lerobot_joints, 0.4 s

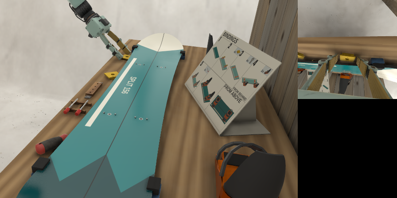R joints 33 55 87 104 -48 129, 712 -739 -4, -17 -75 -64, 98 -22 0, 84. Torso joints 20. Base. Camera -760 -1088 483, 88 11 -46, 15 -99 7
{"j1.pos": 33.3, "j2.pos": 54.7, "j3.pos": 86.9, "j4.pos": 104.3, "j5.pos": -48.0, "j6.pos": 128.6, "grip.pos": 48, "t1.pos": 19.9, "forward.pos": 0.0, "left.pos": 0.0, "turn_left.pos": 0.0}

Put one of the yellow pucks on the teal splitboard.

{"j1.pos": 33.3, "j2.pos": 54.7, "j3.pos": 86.8, "j4.pos": 104.4, "j5.pos": -48.0, "j6.pos": 128.6, "grip.pos": 20, "t1.pos": 19.9, "forward.pos": 0.0, "left.pos": 0.0, "turn_left.pos": 0.0}
